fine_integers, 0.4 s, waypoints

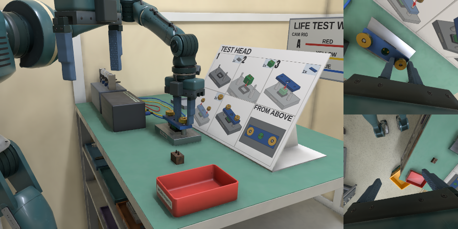R 415 42 1108, 0 0 -100, 0 100 0, 110. L 428 388 919, 0 0 -100, 97 -24 0, 35. Base. Camera 776 -362 1178, -44 85 -29, 89 46 -1
41458,4208,110808,16,31402,4,11000,42843,38784,91856,24765,19300,21,3548,0,0,0

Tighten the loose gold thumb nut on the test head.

41464,4187,110863,17,31403,10,11000,42853,38753,91938,12879,28667,-87,3548,6,0,0
